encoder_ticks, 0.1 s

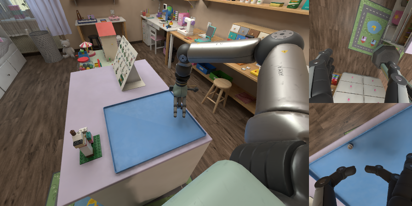R joints 120 60 -133 95 -72 13 -26, 516 -441 70, 0 1 -100, -85 53 0, 18, tips 0 -19 129, 23 102 129, 0 17 131, -23 102 130. L joints -7 139 -13 99 -58 44 -160, 421 556 252, 0 0 -100, 0 -100 0, 126, tips 0 76 145, 23 -74 147, 0 -74 147, -23 -74 147. Torso joints 643. Base. Head -32 43. Camera 124 -43 595, 62 -38 -69, -52 -85 0
3412,2733,534,3126,1233,2201,1747,18,0,-19,129,23,102,129,0,17,131,-23,102,130,1965,3626,1906,3180,1392,2545,232,126,0,76,145,23,-74,147,0,-74,147,-23,-74,147,643,0,0,2048,1689,2543

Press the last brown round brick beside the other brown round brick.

3363,2762,552,3065,1239,2178,1624,18,0,-18,129,23,102,130,0,17,130,-23,103,129,1964,3626,1906,3179,1392,2546,232,126,0,76,145,23,-74,147,0,-74,147,-23,-74,147,642,0,0,2048,1690,2543
